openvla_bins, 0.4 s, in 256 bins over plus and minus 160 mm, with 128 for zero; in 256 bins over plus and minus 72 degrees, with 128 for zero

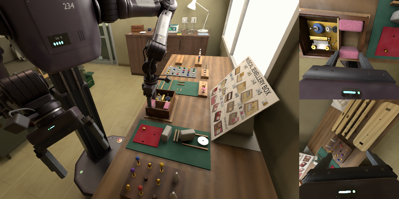R -167 148 355, 51 83 22, -83 54 -13, 110. L 13 11 786, 6 80 59, -32 58 -75, 64. Base. Camera 550, -5 -81 -59

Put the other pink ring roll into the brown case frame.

128 128 128 128 128 128 255 128 129 129 128 128 128 182 128 128 128
